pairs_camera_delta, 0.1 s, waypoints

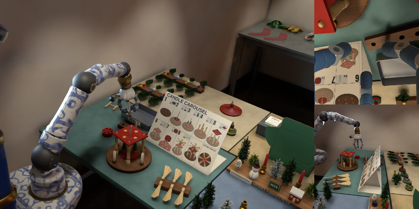R -147 38 1865, 8 85 52, -11 -51 85, 45, tips 0 -31 146, 27 15 146, -27 15 146. Base. Camera 1937, 9 -86 -51

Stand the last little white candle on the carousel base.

position x=+14 y=-4 z=+43 rotation rx=-1.1 ry=-7.5 rz=-5.3 grip=+1 thumb thumb_x=+0 thumb_y=+1 thumb_z=+0 index index_x=+0 index_y=+0 index_z=+0 middle middle_x=-1 middle_y=+1 middle_z=+0 | base forward=-1 left=+0 turn_left=+0.0
